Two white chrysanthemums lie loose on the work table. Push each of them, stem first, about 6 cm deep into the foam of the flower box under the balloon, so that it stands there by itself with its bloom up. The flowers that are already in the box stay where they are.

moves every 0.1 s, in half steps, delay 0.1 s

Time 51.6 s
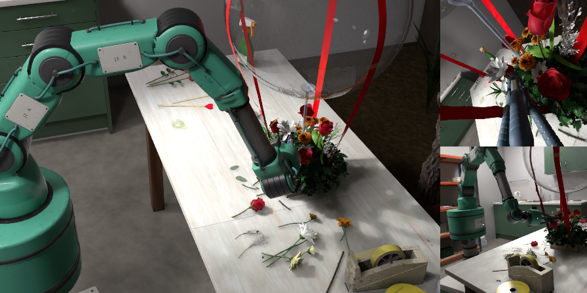C535 R558776647521519596598500479009e479652569

hold
hold
hold
R500500500500500500500
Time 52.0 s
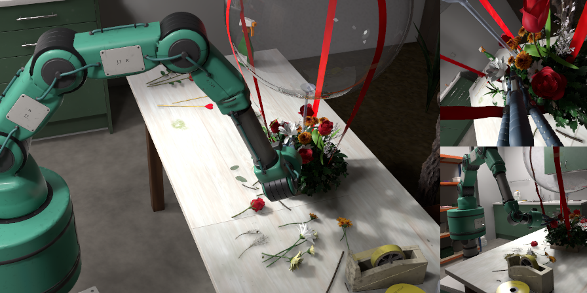C535 R559778647521519596598500478009e480653569

hold
hold
hold
R500500500500500500500
hold
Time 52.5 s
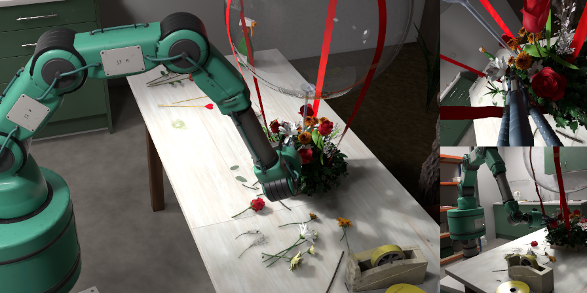C535 R559778647521518596598499479009e480654569

hold
hold
R500500500500500500513
hold
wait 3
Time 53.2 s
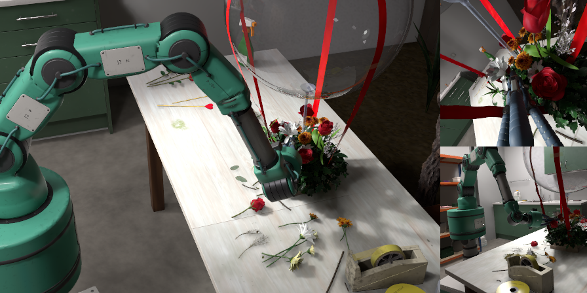C535 R559778647521518596598499479009e480654569

hold
hold
R497498488499500502500
R493496471497502505500
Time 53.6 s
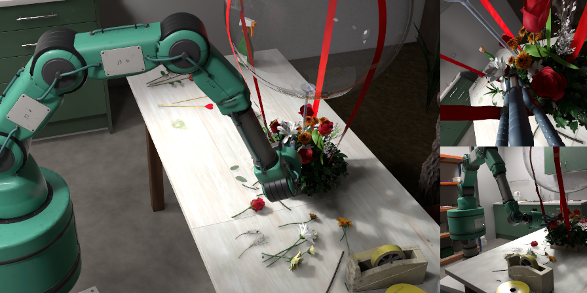C535 R559778647521518596598499479021e480654569

R486490450
R483486436
R482484430498504500500
R486478429498510500500
